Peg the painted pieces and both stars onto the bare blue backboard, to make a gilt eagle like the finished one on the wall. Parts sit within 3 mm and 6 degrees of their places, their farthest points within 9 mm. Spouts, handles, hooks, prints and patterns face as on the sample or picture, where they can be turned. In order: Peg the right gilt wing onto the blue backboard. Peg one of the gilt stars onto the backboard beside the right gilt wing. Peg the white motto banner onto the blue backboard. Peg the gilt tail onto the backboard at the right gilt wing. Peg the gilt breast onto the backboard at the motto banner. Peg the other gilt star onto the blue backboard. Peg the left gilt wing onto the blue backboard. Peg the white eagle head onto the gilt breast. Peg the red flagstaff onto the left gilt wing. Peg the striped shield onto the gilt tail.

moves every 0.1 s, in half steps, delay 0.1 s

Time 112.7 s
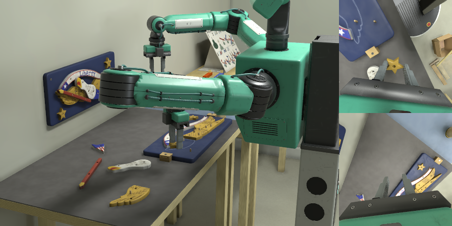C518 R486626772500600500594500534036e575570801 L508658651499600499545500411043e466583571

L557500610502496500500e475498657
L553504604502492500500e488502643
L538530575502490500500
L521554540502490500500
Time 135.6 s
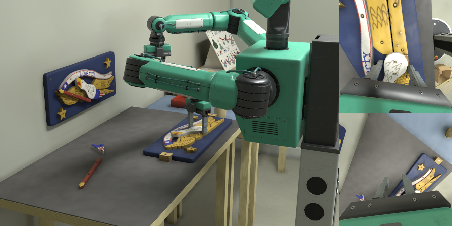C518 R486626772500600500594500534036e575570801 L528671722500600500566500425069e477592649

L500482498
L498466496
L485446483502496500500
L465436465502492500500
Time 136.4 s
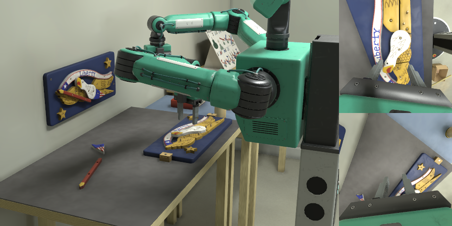C518 R486626772500600500594500534036e575570801 L513658709500600501574501433046e467584625

L402498410498478500500e475498384
L403498412498476500500e483500387
L403498412500476500500e488506383
L400500410500478500500e497506390
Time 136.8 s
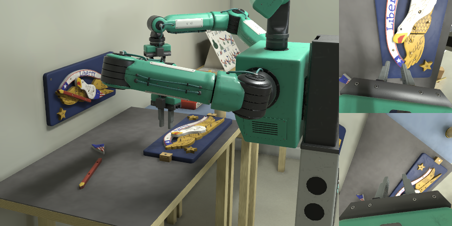C518 R486626772500600500594500534036e575570801 L491658691500600500585500447031e463583600

L400500410500478500500
L403498412498478500500
L403498412498478500500
L401500412500478502500e517506412
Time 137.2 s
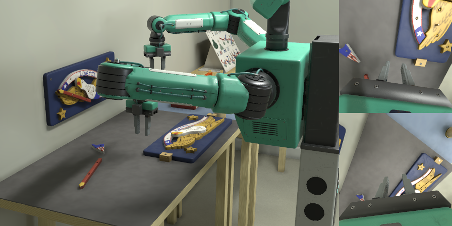C518 R486626772500600500594500534036e575571801 L469658672500600500592500461031e464585578

L403500412500478502500e518506424
L403500412498476500500e519506432
L405508413498478500500e517512442
L411520421500480502500e515516457
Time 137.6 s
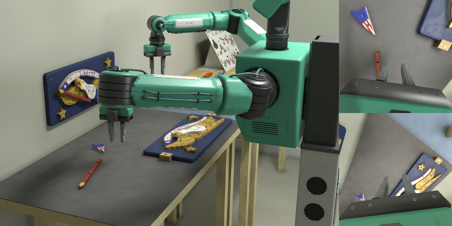C518 R486626772500600500594500534036e575570801 L448658653500600500597500477031e468587562

L433542439500484502500
L457560459500490500500
L478558482
L494540495498498502500
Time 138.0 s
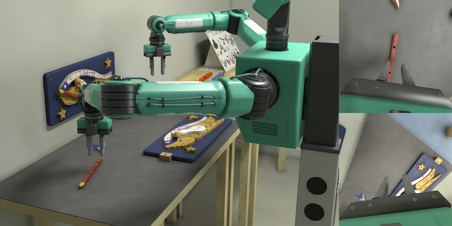C518 R486626772500600500594500534036e575571801 L435668642501600500599499487031e469592558

L502520500
hold
L504498500
hold
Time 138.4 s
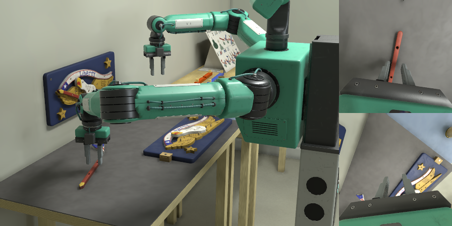C518 R486626772500600500594500534036e575571801 L434672642500600500599500487031e469593558

hold
hold
L502498502
hold
hold
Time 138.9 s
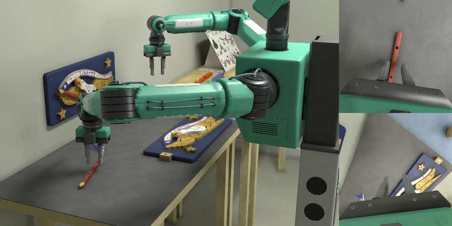C518 R486626772500600500594500534036e575571801 L434672642500600500599500487031e469593558

hold
L498510502500502500495
L494520504
L494526504
L498526502
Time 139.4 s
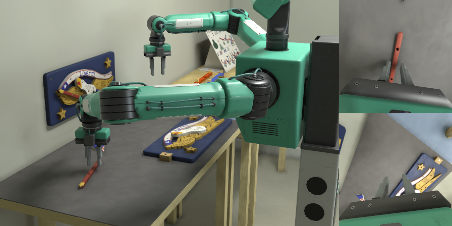C518 R486626772500600500594500534036e575571801 L433675643500600500599500486026e468595560

L502516500
hold
hold
L502498498502500500474
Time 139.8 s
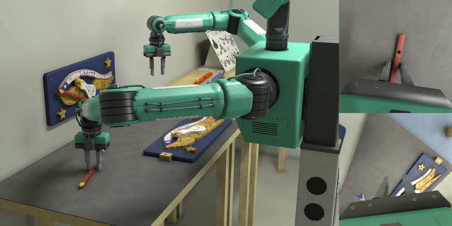C518 R486626772500600500594500534036e575571801 L433678643500600500599500486026e468596560

hold
L502498500500500500500
Le497496508
L502496500
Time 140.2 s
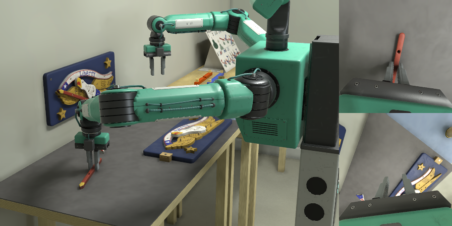C518 R486626772500600500594500534036e575570801 L433678643500600500599500486012e468596560

L502484500
L502466500
L506434504500502500500
L519410512500504500500e504458500
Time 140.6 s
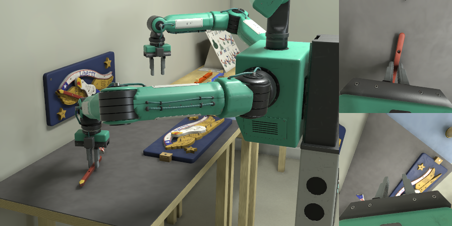C518 R486626772500600500594500534036e575570801 L433673643500600500599500486012e469593559

L551414534500512500500
L583434555500518500500
L602462570500522500500
L608486573500524498500e482486556
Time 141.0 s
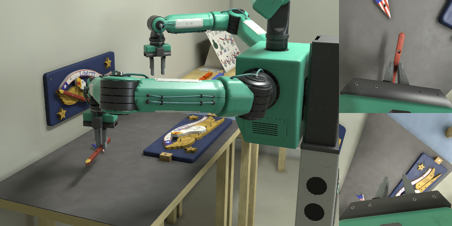C518 R486625772500600500594500534036e575571801 L446658652499600500597501477012e468586563

L611496577500526498500e480490570
L613496577500526500500e480492578
L612494575500526500500e483492584
L612494575502526500500e485494587
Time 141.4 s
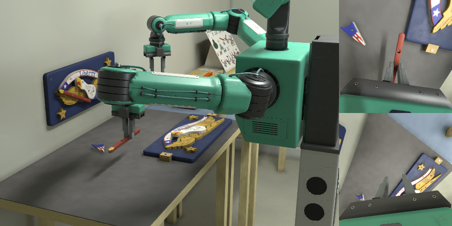C518 R486626772500600500594500534036e575571801 L469657668499600500591500459012e464583579

L610494575502524498500e490492597
L610496575500524498500
L610496575500526500500
L610494575502526500500
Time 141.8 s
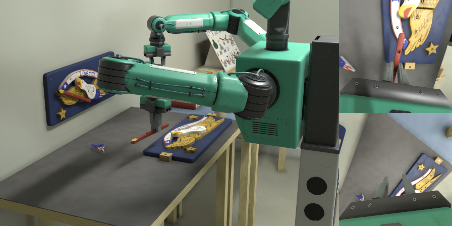C518 R486626772500600500594500534036e575571801 L493656684500600499582500443012e463582601

L608496573502524500500e514500617
L604504570500524498500e519502615
L587524557500520498500e520518599
L566544541502514500500e516530573
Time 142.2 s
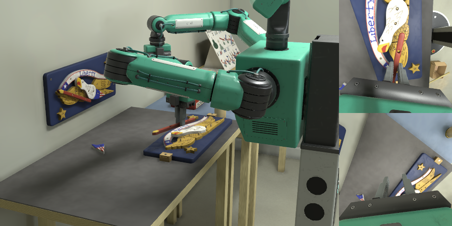C518 R486626772500600500594500534036e575570801 L515657700500600499570499429012e467583625

L534546521502508500500e510532543
L510536505e503524518
L502520496
hold
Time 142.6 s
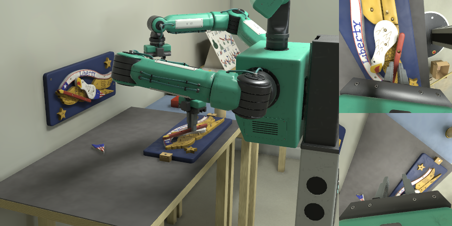C518 R486626772500600500594500534036e575571801 L522666704500600500567500425012e469587631

hold
hold
L500498498
hold
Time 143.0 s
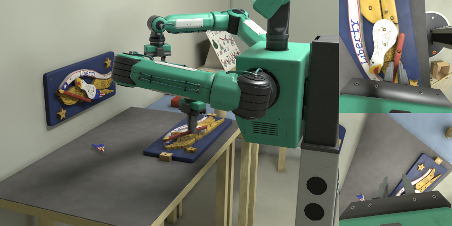C518 R486626772500600500594500534036e575571801 L522666704500600500567500425012e469587631

L500498496
L500498496
L500498496
hold
hold
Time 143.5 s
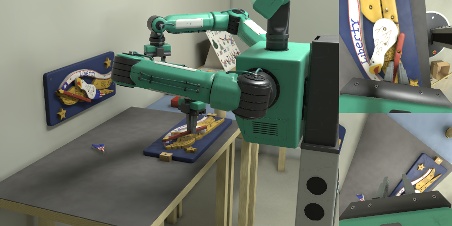C518 R486626772500600500594500534036e575571801 L521666704500600500567500425012e468587631

hold
L500500498
L500504496
L500508496500498500500
L500510496
L502510498
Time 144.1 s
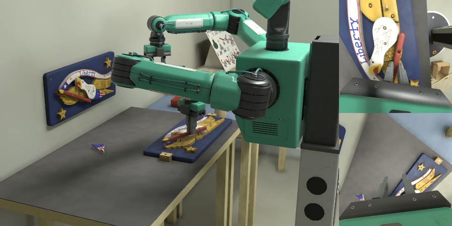C518 R486626772500600500594500534036e575571801 L521668703500600500567500426012e468588631

L502510498
L502510498
L500510498
L500512498
